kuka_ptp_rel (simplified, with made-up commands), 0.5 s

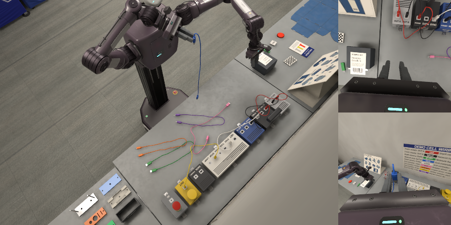R joints 151 38 -72 124 -79 9 -14, 370 4 642, 80 43 -40, 47 -88 0, 15. L joints 114 73 -113 98 -75 0 -66, 514 413 212, 25 0 -97, 0 -100 0, 26. Torso joints 760. Base. Camera 946 -539 1438, -40 24 -88, 67 74 -10

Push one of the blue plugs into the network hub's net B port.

R: PTP_REL {A1 -5.70, A2 -3.32, A3 -3.42, A4 14.12, A5 -0.01, A6 -11.56, A7 14.70}
R: GRIP(0.0)
L: PTP_REL {A1 0.00, A2 0.05, A3 0.00, A4 0.02, A5 0.01, A6 0.00, A7 -0.04}
